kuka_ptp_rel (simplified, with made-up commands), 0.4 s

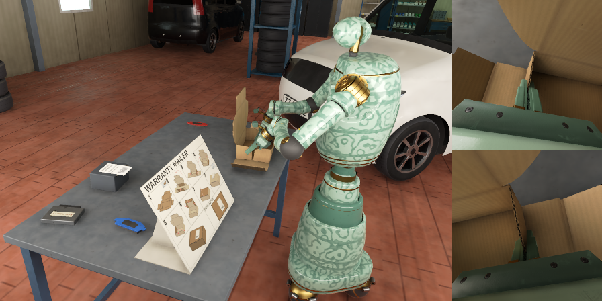R joints 32 29 -51 107 51 -102 82, 471 -150 820, 42 2 -91, 3 -100 0, 2. L joints 48 31 -80 113 37 -100 112, 471 102 852, 66 1 -75, 2 -100 0, 2. Torso joints 351. Base. Camera 202 1614 1571, 22 -88 -43, -96 -26 4

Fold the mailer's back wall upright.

R: PTP_REL {A1 -0.21, A2 -0.10, A3 -0.25, A4 -0.81, A5 -0.80, A6 1.18, A7 -0.55}
R: GRIP(0.0)
L: PTP_REL {A1 0.15, A2 0.04, A3 -0.02, A4 -0.05, A5 0.19, A6 0.20, A7 -0.34}
L: GRIP(3.2)
